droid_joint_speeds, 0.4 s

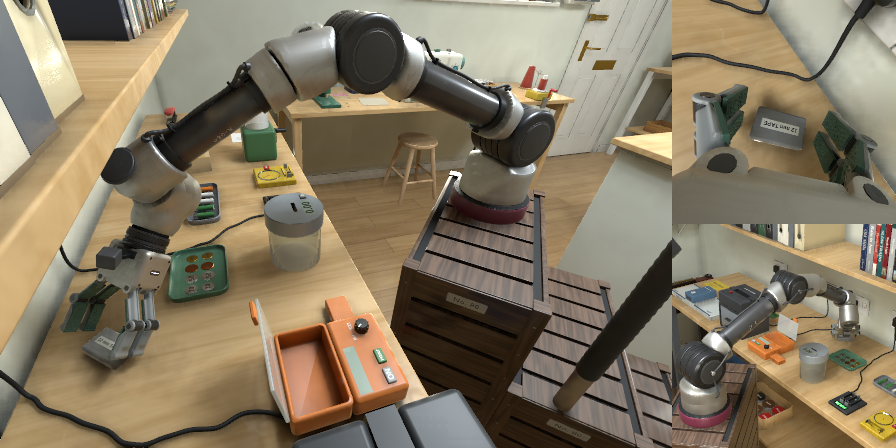R joints -50 62 59 57 36 96, 739 614 36, -3 72 -69, 100 4 1, 94. Camera 293 750 480, 35 -75 -56, -89 -45 4

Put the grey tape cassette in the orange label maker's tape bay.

[0.00, 0.01, -0.01, -0.01, 0.00, 0.01, 0.41]
